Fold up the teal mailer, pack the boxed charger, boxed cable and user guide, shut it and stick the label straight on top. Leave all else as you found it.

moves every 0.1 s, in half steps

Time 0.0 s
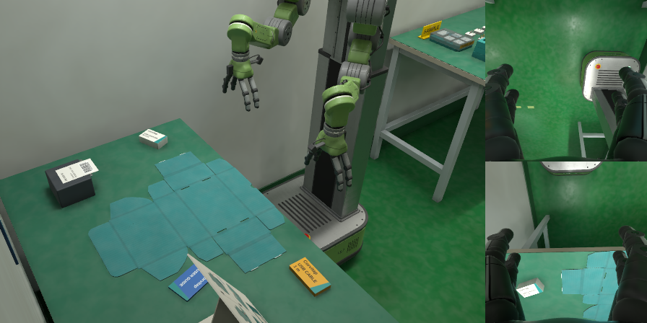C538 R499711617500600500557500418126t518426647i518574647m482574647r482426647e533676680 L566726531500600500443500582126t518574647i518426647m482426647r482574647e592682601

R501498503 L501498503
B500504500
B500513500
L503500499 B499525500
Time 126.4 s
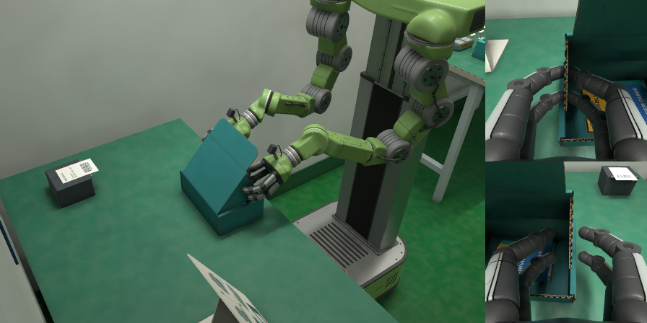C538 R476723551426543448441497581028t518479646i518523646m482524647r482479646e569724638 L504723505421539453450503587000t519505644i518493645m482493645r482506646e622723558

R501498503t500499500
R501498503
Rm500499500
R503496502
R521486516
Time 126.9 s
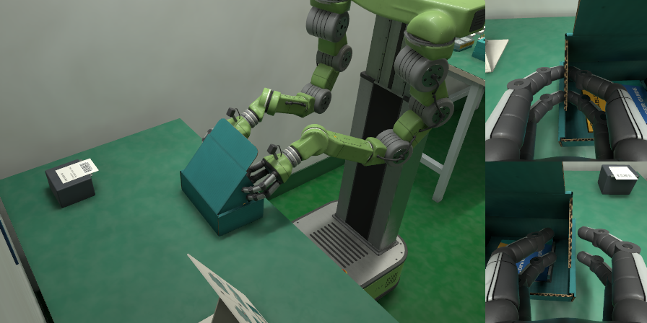C538 R476723551426544448441497581028t518478646i518522646m482522646r482479646e569724638 L504723505421539453450503587000t519505644i518493645m482493645r482506646e622723558

R547472533
R562462540503498499500 Li500538475r500464472
R563458539506496502500
R562458529527484513500 L499512504
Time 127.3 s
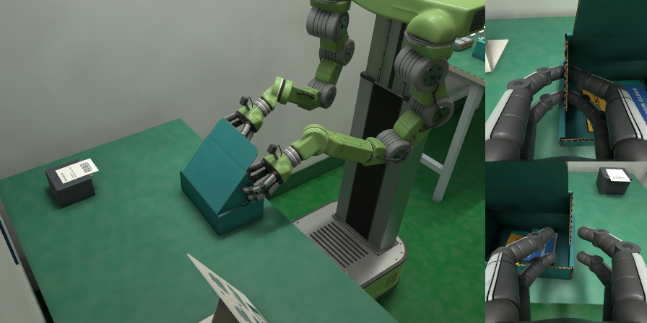C538 R488716559427545448440495580028t518478646i518522646m482522646r482479646e576722646 L504723505421539453450503587000t519505644i518493645m482493645r482506646e622723558

R562456514555464526500
R555452500571454534500
R545446489577450536500
R528436475579450533500
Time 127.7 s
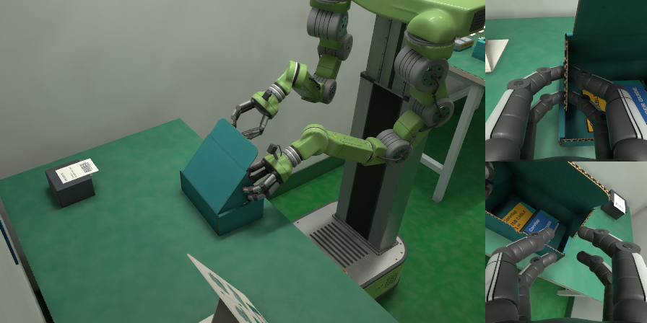C538 R500706560431552450428449546028t518478646i518522646m482522646r482479646e574718645 L504723505421539453450503587000t519505644i518493645m482493645r482506646e622723558

R508426462580452531500
R495420453580454531500
R490420450579456533500
R492440464555468522500
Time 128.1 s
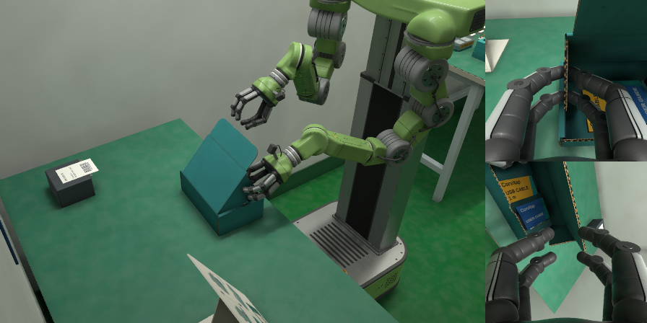C538 R500692552433562459436424490028t518478646i518522646m482522646r482479646e564706623 L504723505421539453450503587000t519505644i518493645m482493645r482506646e622723558

R499472487523486508500
hold
hold
R499500502
